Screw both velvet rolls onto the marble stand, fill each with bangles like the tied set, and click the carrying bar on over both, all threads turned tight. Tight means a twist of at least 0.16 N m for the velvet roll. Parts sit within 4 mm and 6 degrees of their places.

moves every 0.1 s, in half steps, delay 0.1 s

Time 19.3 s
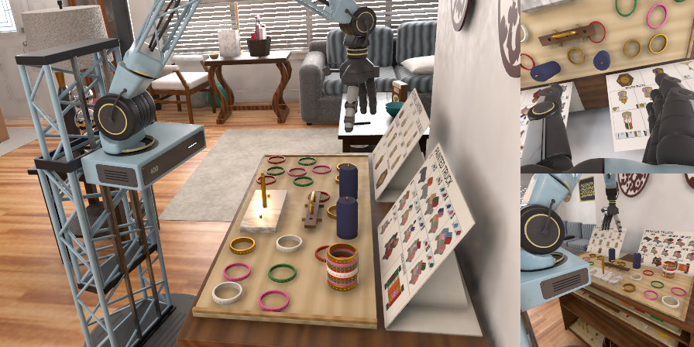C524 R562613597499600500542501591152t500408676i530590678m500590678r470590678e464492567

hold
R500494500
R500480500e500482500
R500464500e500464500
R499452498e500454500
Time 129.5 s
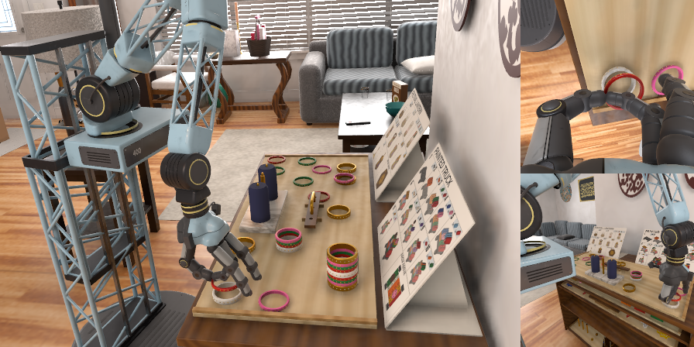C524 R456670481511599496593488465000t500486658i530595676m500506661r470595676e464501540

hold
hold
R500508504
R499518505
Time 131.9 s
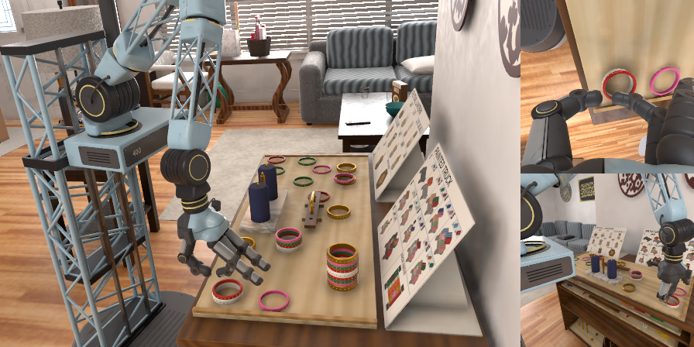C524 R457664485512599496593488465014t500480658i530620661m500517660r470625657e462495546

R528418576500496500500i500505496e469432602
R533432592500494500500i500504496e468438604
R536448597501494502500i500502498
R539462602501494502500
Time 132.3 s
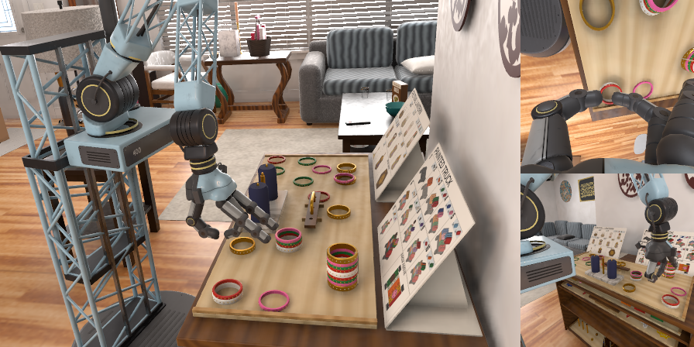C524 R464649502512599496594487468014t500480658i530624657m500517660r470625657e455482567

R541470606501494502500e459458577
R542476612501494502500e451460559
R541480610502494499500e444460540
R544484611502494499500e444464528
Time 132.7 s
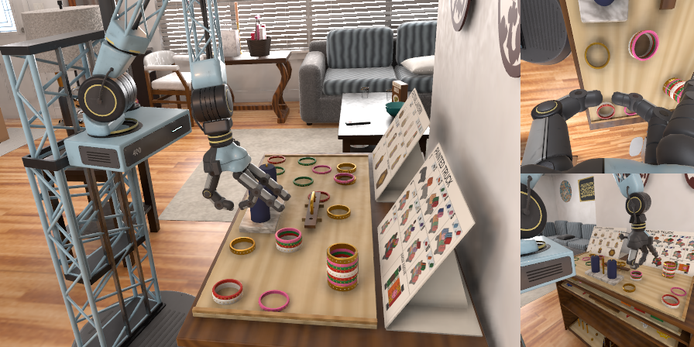C524 R473643526512599496595488472014t500480658i530625657m500517660r470625657e445473580

R544486615502494499500e450472525
R545486617502492499500e459478529
R544486618502492499500e469482530
R545488617502494499500e477488532
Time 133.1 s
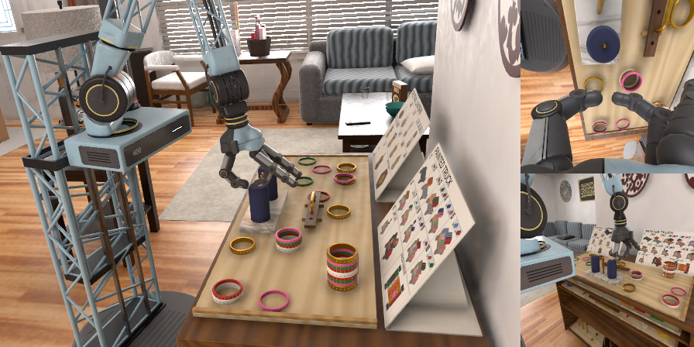C524 R483640550512599497597487477014t500480658i530625657m500517660r470625657e436468587

R546488619503494501500e481492532
R546490619503494501500e488496530
R544494618502494499500e496500528
R544498615502494499500e506504534
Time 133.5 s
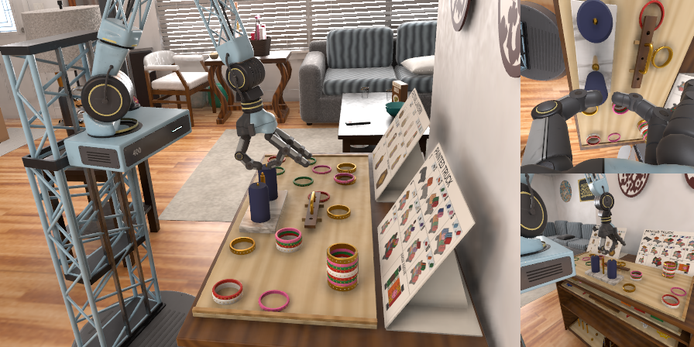C524 R493639575512599497598488482014t500480658i530625657m500517660r470625657e434467595

R543502614502494499500
R543508614502494499500
R542516615502494499500
R543524614502494499500
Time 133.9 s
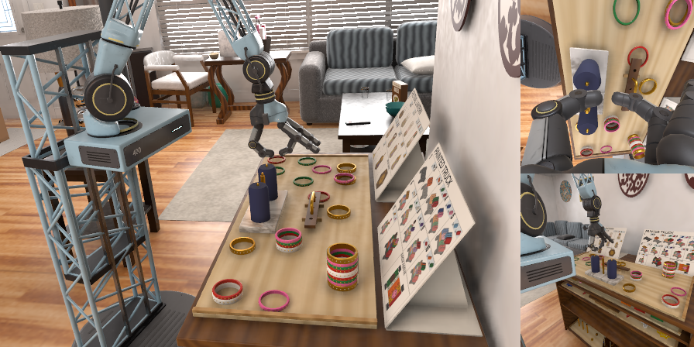C524 R502640600512599498598488486014t500480658i530625657m500517660r470625657e438470608

R542536612502494499500
R539550607502494499500
R536566597502494499500
R529580578502496499500
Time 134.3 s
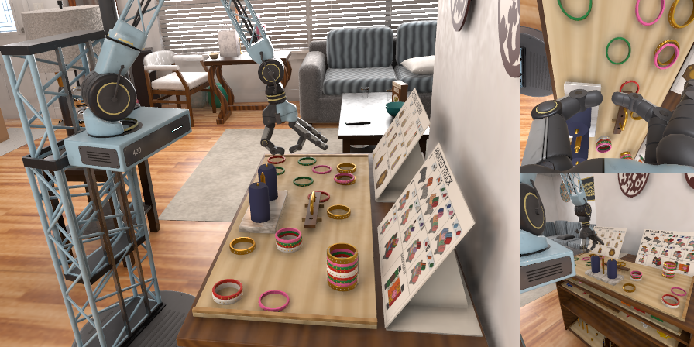C524 R511651622512599498599488490014t500480658i530625657m500517660r470625657e447480623

R522588557502496499500
R515584533
R507570517
R503552505
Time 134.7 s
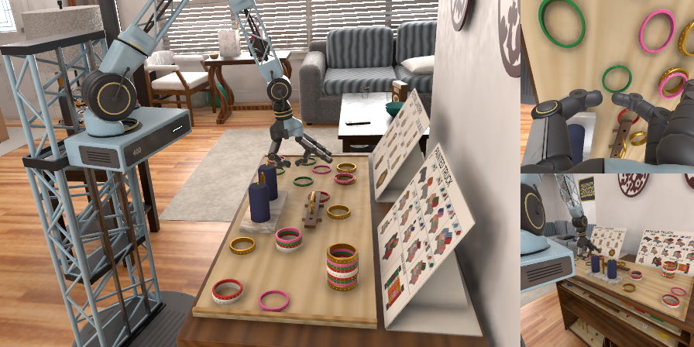C524 R514668632512599499599488492014t500480658i530625657m500517660r470625657e460492630

R502532499
R500516500
R499506498
hold
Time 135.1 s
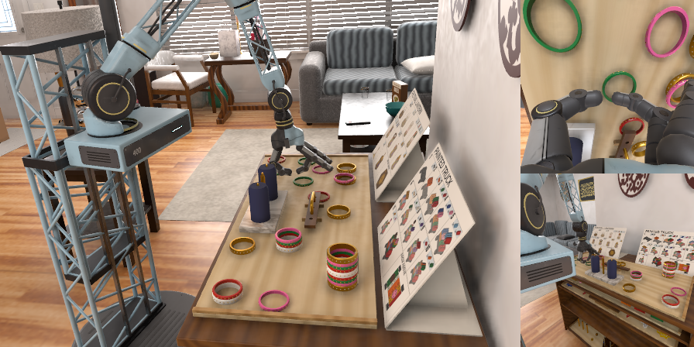C524 R514673632512599499599488492014t500480658i530625657m500517660r470625657e464496630

hold
hold
R499514498
R499526498
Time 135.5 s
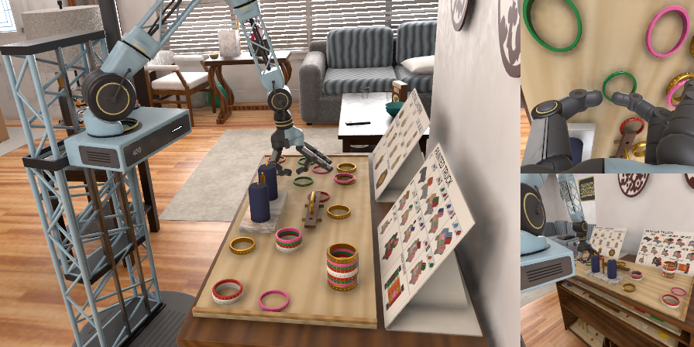C524 R514674632512599499599488492014t500480658i530625657m500517660r470625657e465496629

R501530497
R500526500
R499520498
R502514499t500502500m500498500
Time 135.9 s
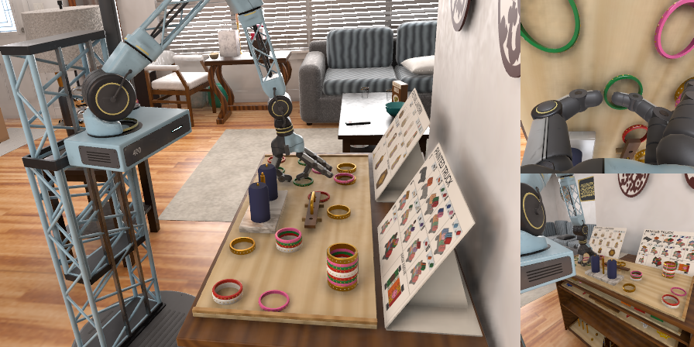C524 R514680631512599499599488492014t500480658i530625657m500517660r470625657e469501629

R502508499t500505500m500495500
hold
Rm500495500
Rt500503501m500495500
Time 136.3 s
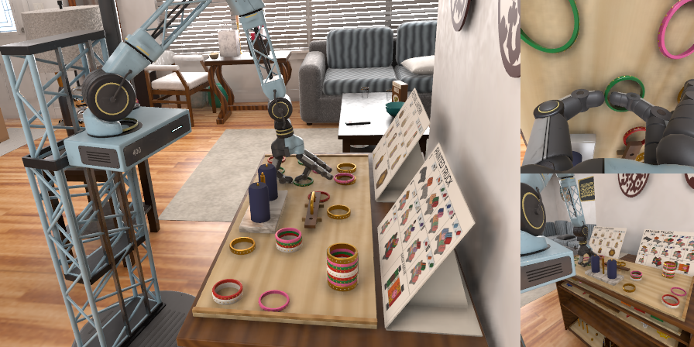C524 R514680631512599499599488492005t500484657i530625657m500513660r470625657e469501629

Rt500503501m500495500
R503504501t500503501m500495500
Rt500504500
Rt500501499i500499501m500496497
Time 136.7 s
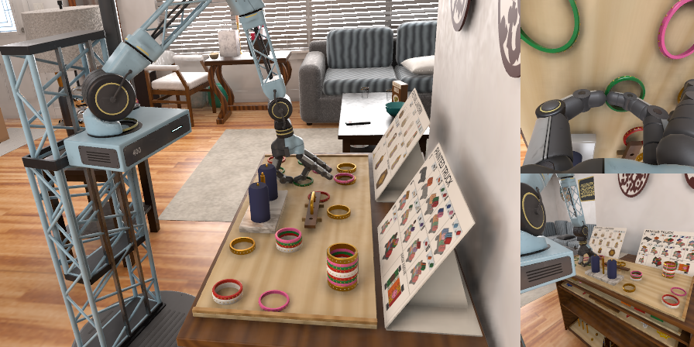C524 R514680631512599499599488492000t500486658i530625657m500508661r470625657e469501629

R503504501t500502499i500496504m500496497r500497502
R503498501t500503499i500494505m500494497r500496503
R502490499t500503499i500495504m500495498r500496503
R503478498r500495504
